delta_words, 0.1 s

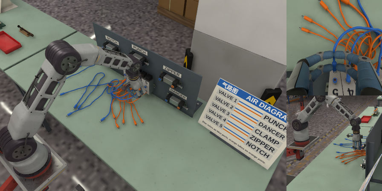R -64 987 897, 4 100 5, -74 -1 67, 0, tips 19 -8 131, 18 7 130, -18 11 132, -18 -12 132. Base. Camera 1089, -2 74 67, 100 2 0

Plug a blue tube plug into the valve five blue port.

R right 12 down 6 away 13 ccw 1t500516488i500477483m500473480r500526482
